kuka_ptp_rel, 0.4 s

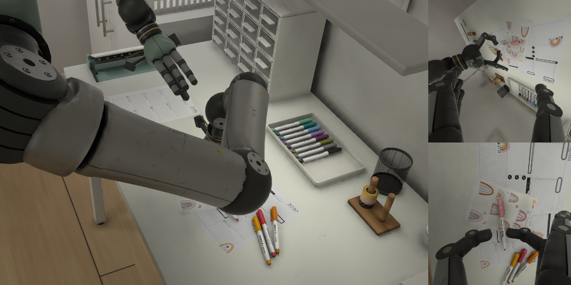R joints 56 13 -76 79 -76 -31 136, 492 34 76, 4 18 -98, 98 16 7, 21, tips 0 -21 129, 23 98 133, 0 18 130, -23 98 133. L joints 14 63 -26 109 -52 13 12, 488 204 219, 26 -77 -58, 31 64 -71, 126, tips 0 76 145, 23 -74 147, 0 -74 147, -23 -74 147. Torso joints 811. Camera 58 -746 941, 37 67 -65, 90 -44 6

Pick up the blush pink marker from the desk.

R: PTP_REL {A1 1.64, A2 -2.41, A3 -3.41, A4 -3.51, A5 2.95, A6 1.91, A7 -0.36}
R: GRIP(20.2)
R: SET_thumb({thumb_x 0.0, thumb_y 3.5, thumb_z 0.4})
R: SET_index({index_x 0.0, index_y -0.9, index_z 0.7})
R: SET_middle({middle_x 0.0, middle_y 2.5, middle_z 1.9})
R: SET_ring({ring_x 0.0, ring_y -0.9, ring_z 0.6})
L: PTP_REL {A1 4.42, A2 -1.45, A3 -2.69, A4 -1.21, A5 -3.59, A6 0.32, A7 -5.96}
